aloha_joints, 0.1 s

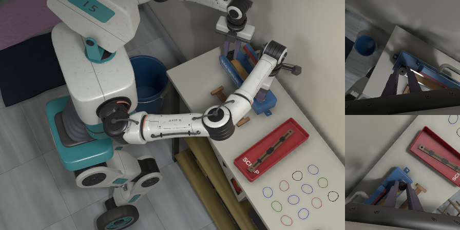R joints 109 30 -104 66 -73 93 82, 572 -226 85, 0 0 -100, -74 -68 0, 25. L joints 100 -3 -85 50 95 -100 -81, 544 -20 85, 0 0 -100, 71 -71 0, 25. Torso joints 260. Base. Camera -54 -970 1620, 17 45 -88, 93 -37 -1
[1.748, -0.047, -1.483, 0.873, 1.661, -1.743, -1.420, 0.20, 1.908, 0.524, -1.815, 1.153, -1.275, 1.624, 1.429, 0.20, 0.260, 0.000, 0.000, 0.000]

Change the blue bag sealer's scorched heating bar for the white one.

[1.733, -0.048, -1.460, 0.873, 1.635, -1.753, -1.924, 0.00, 1.929, 0.521, -1.858, 1.161, -1.246, 1.601, 1.943, 0.00, 0.261, 0.000, 0.000, 0.000]
